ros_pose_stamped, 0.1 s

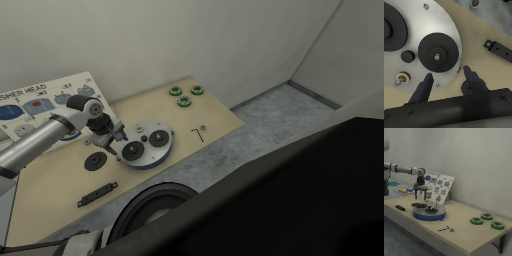R 630 109 119, 0 0 -100, -68 73 0, 65. Base. Camera 236 -35 603, 54 -29 -79, -47 -88 0
pose: {position: {x: 0.6304, y: 0.1093, z: 0.1191}, orientation: {x: -0.368, y: 0.930, z: 0.000, w: 0.001}}
gripper: {position: 0.0648}
base: {forward: 0.0000, left: 0.0000, turn_left: 0.000}

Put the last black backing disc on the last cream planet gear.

pose: {position: {x: 0.6482, y: 0.1576, z: 0.1130}, orientation: {x: -0.369, y: 0.930, z: 0.000, w: 0.001}}
gripper: {position: 0.0739}
base: {forward: 0.0001, left: -0.0001, turn_left: 0.000}
